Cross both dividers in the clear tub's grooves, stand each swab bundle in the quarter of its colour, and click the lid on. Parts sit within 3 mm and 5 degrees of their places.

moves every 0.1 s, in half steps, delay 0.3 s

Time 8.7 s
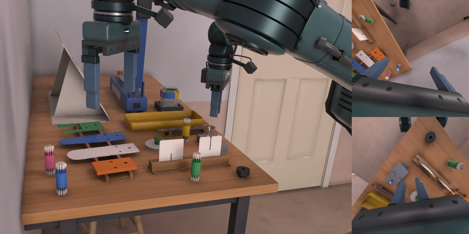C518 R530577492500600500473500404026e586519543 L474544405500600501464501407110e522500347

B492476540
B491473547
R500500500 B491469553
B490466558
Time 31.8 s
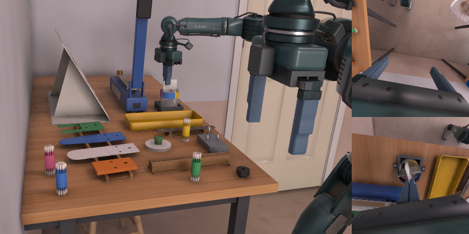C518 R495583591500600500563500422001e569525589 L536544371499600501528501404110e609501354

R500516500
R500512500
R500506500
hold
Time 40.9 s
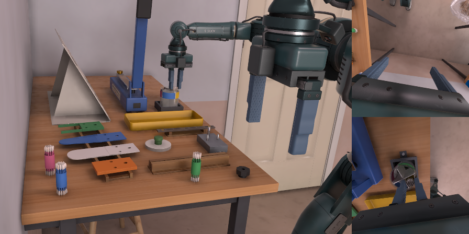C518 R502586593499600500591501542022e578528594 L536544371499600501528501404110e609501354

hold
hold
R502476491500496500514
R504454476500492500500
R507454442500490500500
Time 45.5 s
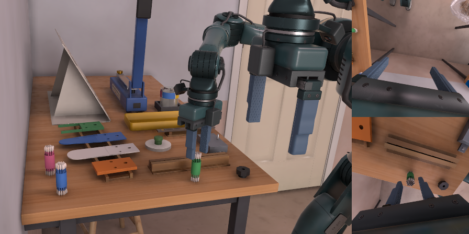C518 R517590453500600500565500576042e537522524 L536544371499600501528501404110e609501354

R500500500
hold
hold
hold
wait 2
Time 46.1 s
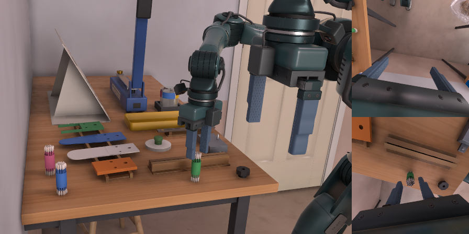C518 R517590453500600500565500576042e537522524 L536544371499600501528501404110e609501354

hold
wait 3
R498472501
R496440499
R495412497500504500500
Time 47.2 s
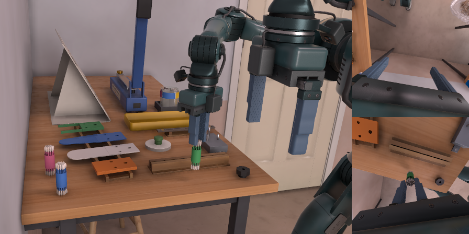C518 R516579453500600500565500576022e538517525 L536544371499600501528501404110e609501354

R511518493500512500500
R504532499
hold
hold
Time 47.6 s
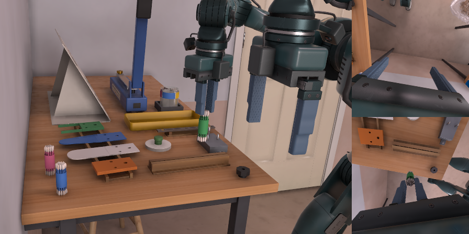C518 R519563450500600500574500568022e540508523 L536544371499600501528501404110e609501354

hold
B500500499
B499497493
B496491482
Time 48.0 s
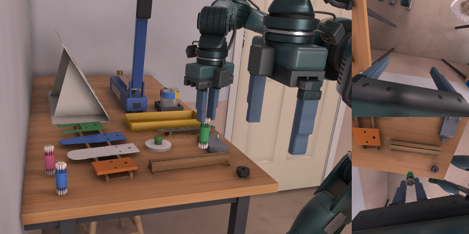C518 R520567450500600500575500566022e539510523 L536544371499600501528501404110e609501354

B493485468
B490479455
B488474444
R500500500 B486471436
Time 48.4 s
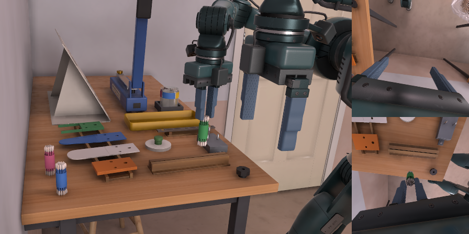C518 R519567456500600500577500563022e541510527 L533544377499600501524501403110e606501356

B484468429
B483466425
B483465424
B483466426
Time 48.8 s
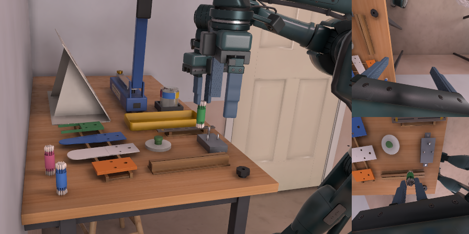C518 R521567490500600500587500549022e553510553 L520544410499600501507501400110e590501375

B484468430
B485471436
B488475444
R499500498502500499500 B490480455
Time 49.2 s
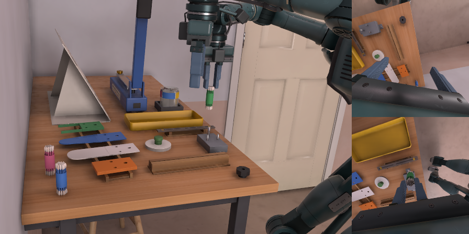C518 R531567533500600499596500528022e576510587 L513544455500600501485501401110e573501405

R499500498 B493485467
B496491480
B500497492
B509501497
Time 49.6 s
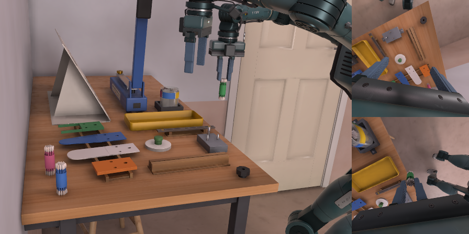C518 R544567560500600500599500513022e599510608 L514544486500600501470500405110e565501429

B522502495
B535502489
B547503485
B555503483
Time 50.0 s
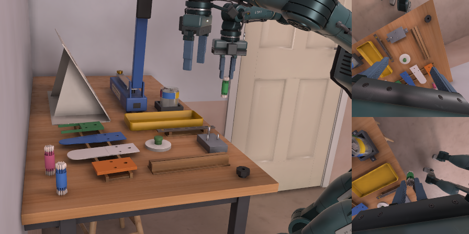C518 R545566565500600500599500510022e603510613 L512544491499600501467501406110e563501435

B561504481
B563504480
B563503480
B558503482
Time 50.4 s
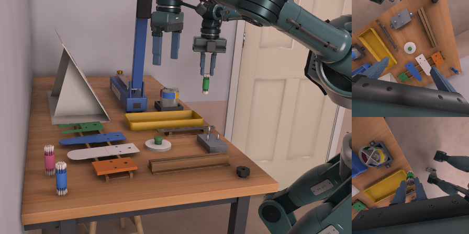C518 R527567576500600500600500506022e589510620 L491544504500600501463501407110e542501444

B551503484
B542503487
B530502490
B517501494
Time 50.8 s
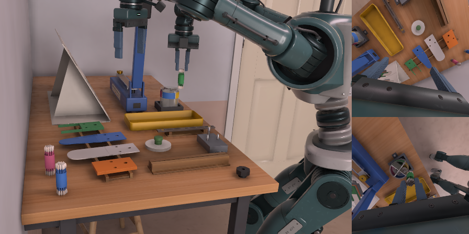C518 R505567591500600500600500500022e570510631 L466544521500600501458501409110e512501459

hold
hold
hold
hold
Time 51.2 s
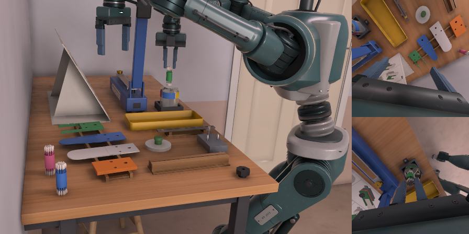C518 R496567598501600500600499498022e560510638 L455544529500600501455501410110e497501467

hold
hold
hold
R505504503
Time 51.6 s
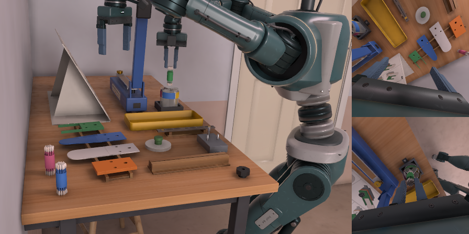C518 R497567597500600500600500498022e560510637 L456544529500600501456501410110e497501467

R508508506
R507514504
R502520501
R500528500
R500536500
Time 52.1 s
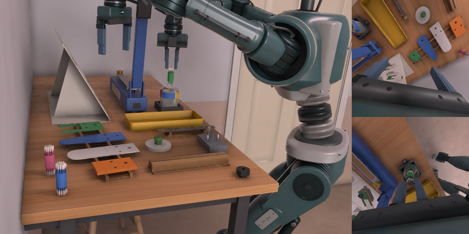C518 R498568598500600500600500498022e561510638 L455544529500600501456501410110e497501467

R499546498
R499554498
R502550499
R500538500
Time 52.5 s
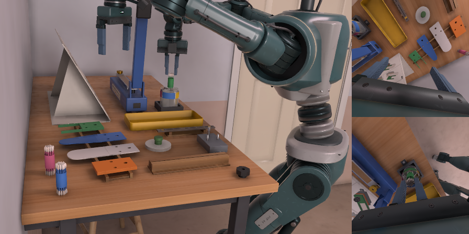C518 R498574598500600500600500498022e560513639 L455544529500600501456501410110e497501467

R500524500
R500514500
R500506500
R500502500
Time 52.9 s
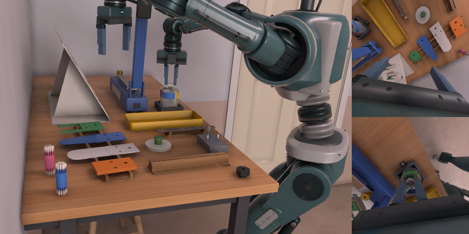C518 R498584598500600500600500498022e559517640 L455544529500600501456501410110e497501467

hold
hold
R500500500498500501506
hold
hold
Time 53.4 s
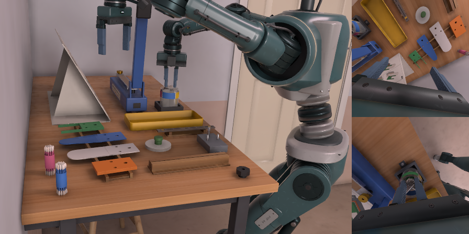C518 R498585598500600500600500498022e559518639 L455544529500600501456501410110e497501467

hold
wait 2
R501478502 L502500483500496500460
R502454508502502499500 L502502462500492500460
R504440528502506499500 L494514433501486502460
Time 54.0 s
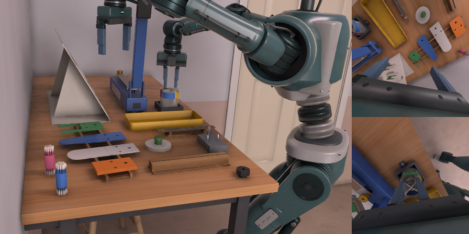C518 R498585598500600499600500498028e559519640 L455544529500600501456501410110e497501467

R506438550500508500500 L484528413501480504460
R510444574500508500500 L473544410501476504460
R513452586500508500500 L465552416501476502463
R514460588500508500500 L459556418501478502500e514528459
